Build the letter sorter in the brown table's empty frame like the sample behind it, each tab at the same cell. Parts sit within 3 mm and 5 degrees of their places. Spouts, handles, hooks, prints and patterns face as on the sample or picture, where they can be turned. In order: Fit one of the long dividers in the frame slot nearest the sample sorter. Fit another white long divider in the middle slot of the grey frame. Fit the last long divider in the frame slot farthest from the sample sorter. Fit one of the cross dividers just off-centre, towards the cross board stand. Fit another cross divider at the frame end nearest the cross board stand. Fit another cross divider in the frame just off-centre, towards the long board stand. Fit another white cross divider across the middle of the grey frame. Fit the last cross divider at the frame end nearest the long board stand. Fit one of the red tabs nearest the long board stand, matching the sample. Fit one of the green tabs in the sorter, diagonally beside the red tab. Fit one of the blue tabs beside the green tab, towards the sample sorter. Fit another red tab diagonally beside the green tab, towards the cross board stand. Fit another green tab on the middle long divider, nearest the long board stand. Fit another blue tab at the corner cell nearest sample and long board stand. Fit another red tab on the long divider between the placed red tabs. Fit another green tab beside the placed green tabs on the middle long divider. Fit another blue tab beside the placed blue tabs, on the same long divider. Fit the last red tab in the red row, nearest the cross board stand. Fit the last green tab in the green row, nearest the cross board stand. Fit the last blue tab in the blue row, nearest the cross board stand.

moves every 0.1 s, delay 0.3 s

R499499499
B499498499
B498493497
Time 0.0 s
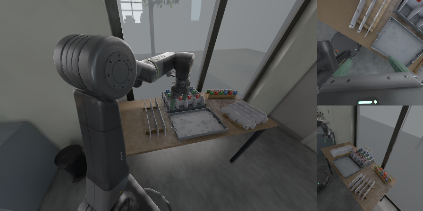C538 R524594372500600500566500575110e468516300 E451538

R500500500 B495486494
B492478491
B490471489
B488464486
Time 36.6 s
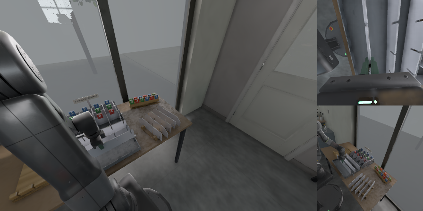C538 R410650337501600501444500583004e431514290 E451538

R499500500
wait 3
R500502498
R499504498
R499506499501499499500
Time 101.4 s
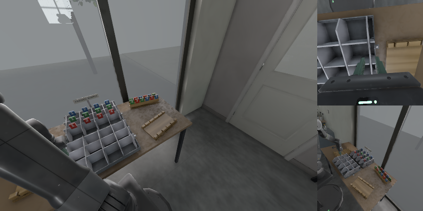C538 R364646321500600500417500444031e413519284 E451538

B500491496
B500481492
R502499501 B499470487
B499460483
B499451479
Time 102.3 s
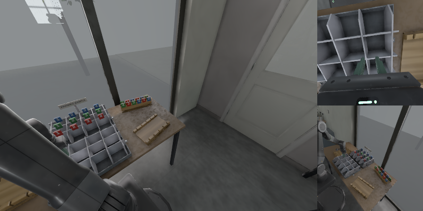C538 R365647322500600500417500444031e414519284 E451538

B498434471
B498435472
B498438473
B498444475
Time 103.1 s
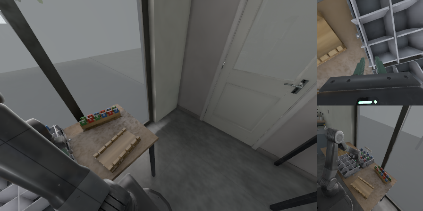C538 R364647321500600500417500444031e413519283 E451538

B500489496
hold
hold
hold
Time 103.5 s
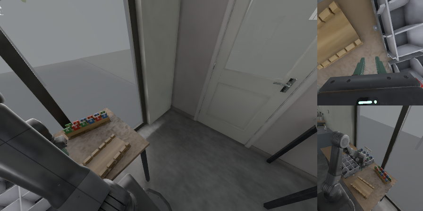C538 R364647321500600500417500444031e413519283 E451538

hold
hold
E508501
E530503
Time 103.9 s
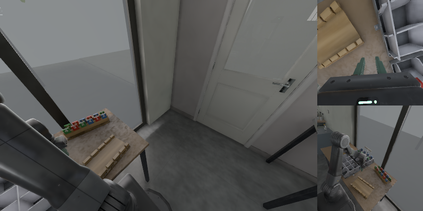C538 R364647321500600500417500444031e413519284 E451538

E561507
E594511
E622514
E640516
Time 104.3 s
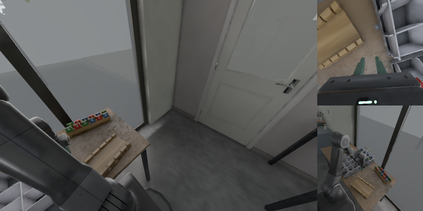C538 R368646326500600500415500447031e415519287 E453539

E647516
E641516
E625514
E598511
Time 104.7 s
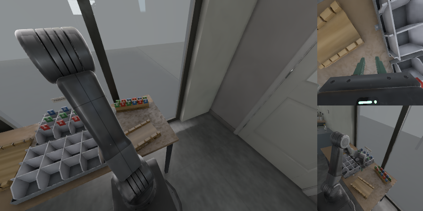C542 R425645374500600500400500491031e449518317 E480542

E563507
hold
hold
hold
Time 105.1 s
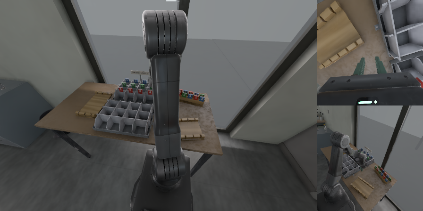C545 R513644390500600500411500545031e503516329 E513545

hold
hold
hold
R507499502500504500500
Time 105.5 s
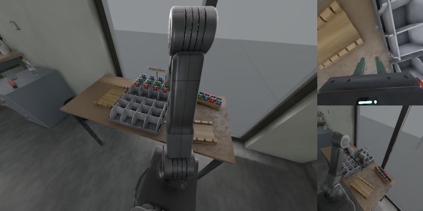C546 R530644387500600500416500555031e514516328 E519546

R516499505500509500500
R530498509500516500500
R541497514500523500500
R548497516500526500500
R551497517500527500500
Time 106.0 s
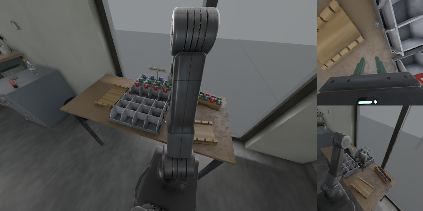C546 R535644389500600500422500563031e516517329 E519546

R551497517500528500500
R551497517500529499500
R551497517500528499500
R550497517501528500500
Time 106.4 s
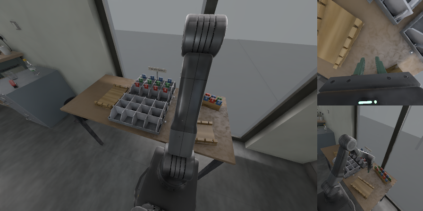C546 R556643396499600500452500588031e524520335 E519546

R550497517501528500500
R550497516500528499500
R551497517500528499500
R550498517500527500500
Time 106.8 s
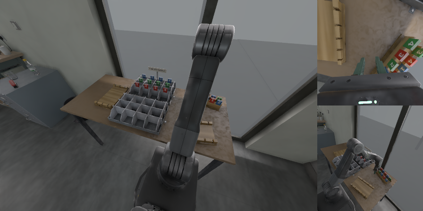C546 R578642404499600500494500600031e535526342 E519546

R545501515500525500500
R538504513500522499500
R525505508500514499500
R513506504500507500500
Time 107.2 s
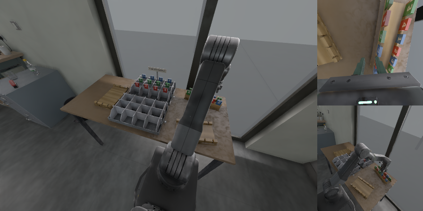C546 R600641412499600500535500594031e547535349 E519546

R504504501
R500501500
R499499499501500499500
hold
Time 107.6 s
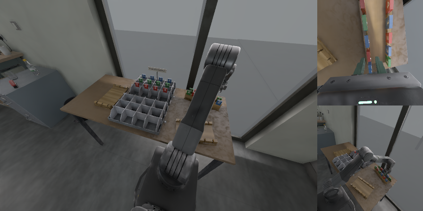C546 R610644415499600500552501585031e554543354 E519546

hold
hold
hold
R498499499
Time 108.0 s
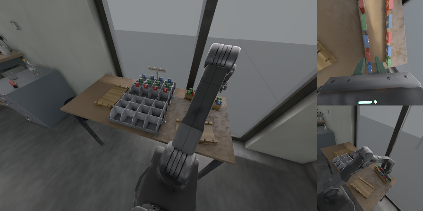C546 R610644415500600500552500585031e555543354 E519546

R497499500
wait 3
R497504497500499500500
R495511496500498500500
R495519497500497500500
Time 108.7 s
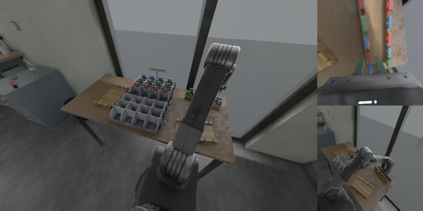C546 R609644415500600500552500585031e554542354 E519546

R497523498
R498521499
R499516499
hold
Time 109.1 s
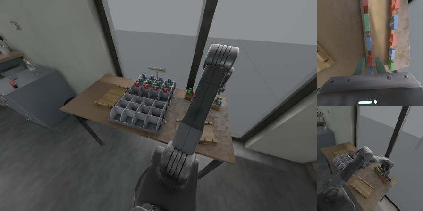C546 R608650414500600500549500587031e554543354 E519546

R499502499
hold
R499499499500500500469
hold
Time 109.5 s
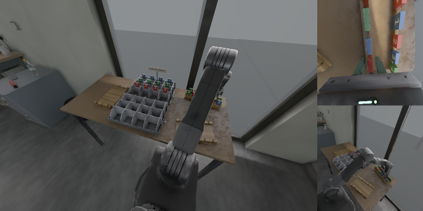C546 R608656414500600500549500587031e556546357 E519546

hold
hold
hold
hold
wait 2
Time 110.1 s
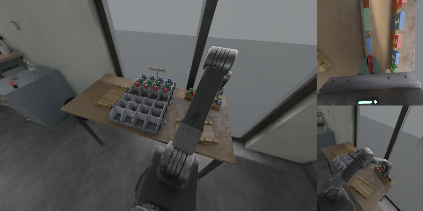C546 R608656414500600500549500587011e556546356 E519546

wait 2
R499492500
R499483500
R499469499
R496462499
R479466496500499500500
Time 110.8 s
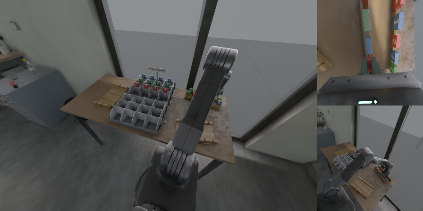C546 R608654414500600500549500587011e555546356 E519546

R460476494
R449487493500499500500
R445495493500498500500
R444499493
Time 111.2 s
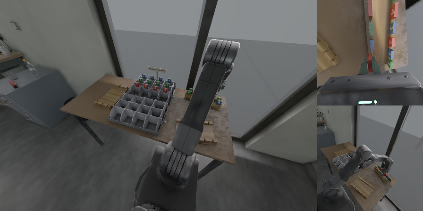C546 R602640413500600500548500587011e551539351 E519546

R444499493500498501500
R444499492500498501500
R445499492
R445499492500498500500
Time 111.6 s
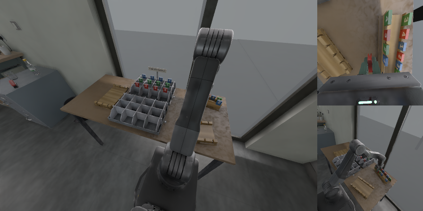C546 R578638411500600500547500588011e538529346 E519546

R444499493
R444499493500498501500
R445498492
R445499492500499500500
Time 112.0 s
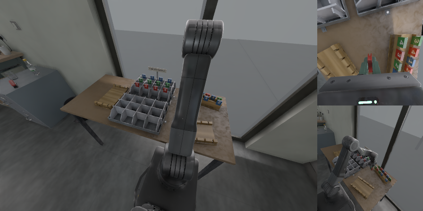C546 R554638408500600500544499590011e526523340 E519546

R445499492500498500500
R445499492
R445498492500498501500
R445499492
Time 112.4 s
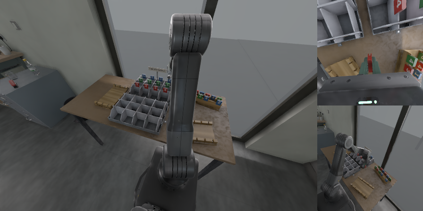C546 R530638405500600500542499591011e515520336 E519546

R445499492500498501500
R445499492
R445498492500498501500
R445498493
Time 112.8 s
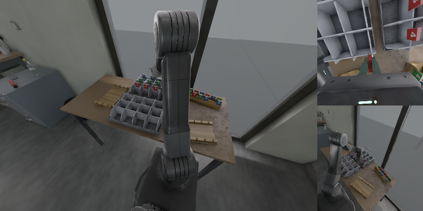C546 R506637401500600500540500592011e506518332 E519546

R445499493500498500500
R446500492
R446499492500498501500
R446498492
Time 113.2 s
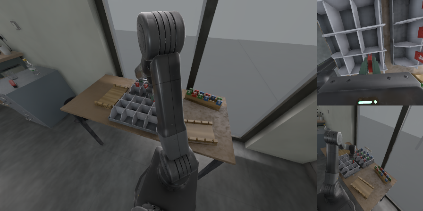C546 R482637399500600500537500593011e496518329 E519546

R446499492500499501500
R446499492500498501500
R446499492
R446499493500498500500
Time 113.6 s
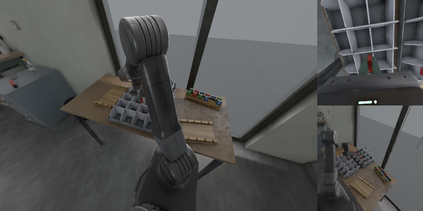C546 R458637395500600500535500594011e486520328 E519546

R446500493
R452505493500499501500
R461511494500499501500
R478513497500499501500
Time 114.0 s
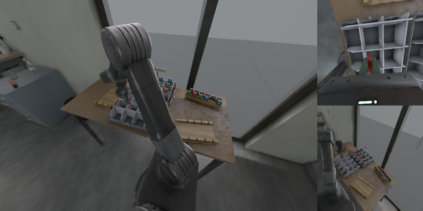C546 R434637392501600500532500595011e475524328 E519546

R493512499
R501507499
hold
hold
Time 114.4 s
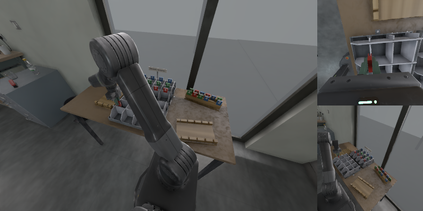C546 R420642391500600500531500595011e466530329 E519546

R501499500
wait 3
R502499500
hold
hold
R501500499
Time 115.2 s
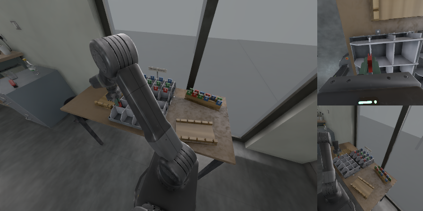C546 R420643391500600500531500595011e465530329 E519546

hold
R501501500
R501505501
R501508502
R501508501
R501508499
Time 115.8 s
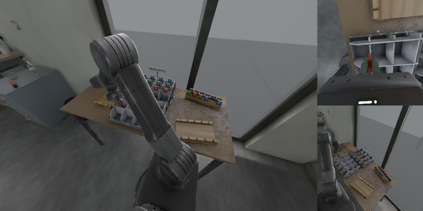C546 R420643391500600500531500595011e465530330 E519546

R501508499
R500509499
R501510499
R501508499
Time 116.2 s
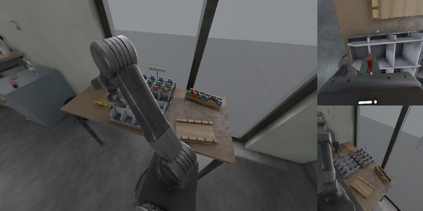C546 R421647391500600500531500595011e464532331 E519546

R501504500
hold
hold
R498501500
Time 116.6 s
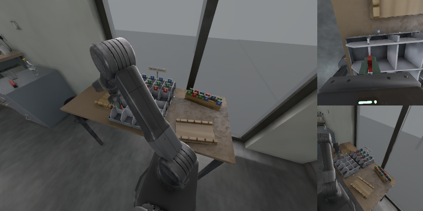C546 R420651391500600500531500595011e462533332 E519546

R496501501
hold
hold
R501501499
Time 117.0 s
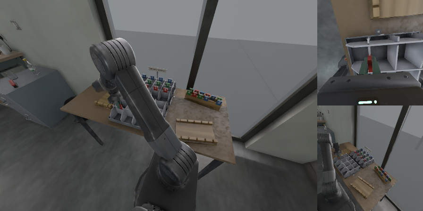C546 R420651392500600500531500595011e462534332 E519546

R502501499
hold
hold
hold
R501499500
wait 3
R501499499500500500521
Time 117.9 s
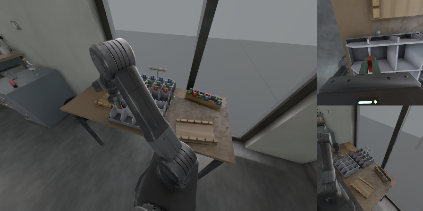C546 R420651392500600500531500595011e462534332 E519546

hold
hold
hold
hold
hold
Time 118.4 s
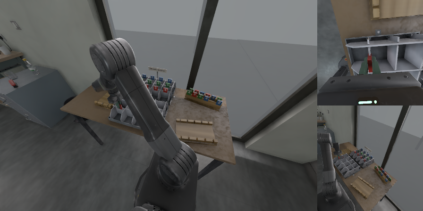C546 R420651391500600500531500595011e462534332 E519546

R500497499
R500491499
R501481500
R503466500
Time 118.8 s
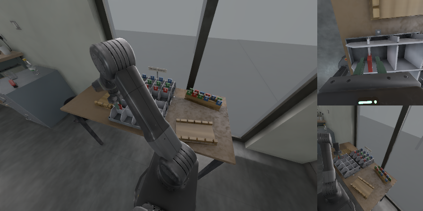C546 R420650391500600500531500595032e462534332 E519546

R511460501
R528470505500501500500
R544485509500502500500
R551495511500502500500
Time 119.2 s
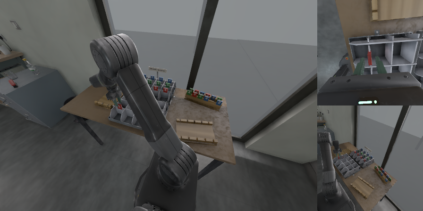C546 R420640392499600500531500595032e465531330 E519546

R552500511500502500500
R552502511
R553502510500502499500
R553501511
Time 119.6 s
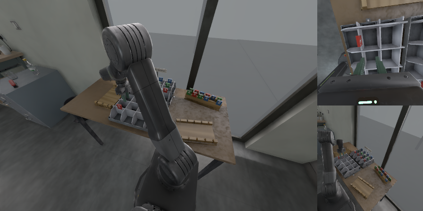C546 R439634396499600500534500594032e476524328 E519546

R553501511501502500500
R552501511501502500500
R552501510500502499500
R552501510500502499500
